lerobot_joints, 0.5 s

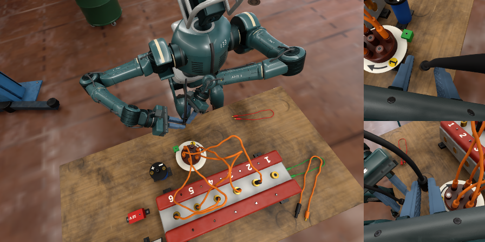R joints 89 90 -76 121 137 -60 -50, 376 -232 1073, 22 80 -56, 97 -26 1, 13. L joints 108 1 -102 118 55 -47 52, 313 -191 978, 29 -65 -70, -96 -17 -24, 35. Torso joints 347. Base. Camera 664 -287 1711, -43 9 -90, 34 94 -7
{"right_j1.pos": 89.4, "right_j2.pos": 89.7, "right_j3.pos": -76.0, "right_j4.pos": 121.3, "right_j5.pos": 136.9, "right_j6.pos": -60.3, "right_j7.pos": -49.9, "right_grip.pos": 12, "left_j1.pos": 107.9, "left_j2.pos": 1.2, "left_j3.pos": -101.9, "left_j4.pos": 117.9, "left_j5.pos": 55.5, "left_j6.pos": -47.1, "left_j7.pos": 52.4, "left_grip.pos": 31, "t1.pos": 346.6, "forward.pos": 0.0, "left.pos": 0.0, "turn_left.pos": 0.0}

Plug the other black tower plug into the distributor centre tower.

{"right_j1.pos": 89.4, "right_j2.pos": 89.7, "right_j3.pos": -76.0, "right_j4.pos": 121.3, "right_j5.pos": 137.0, "right_j6.pos": -60.4, "right_j7.pos": -49.9, "right_grip.pos": 0, "left_j1.pos": 107.9, "left_j2.pos": 1.2, "left_j3.pos": -101.9, "left_j4.pos": 117.9, "left_j5.pos": 55.5, "left_j6.pos": -47.1, "left_j7.pos": 52.4, "left_grip.pos": 0, "t1.pos": 346.6, "forward.pos": 0.1, "left.pos": 0.1, "turn_left.pos": 0.0}
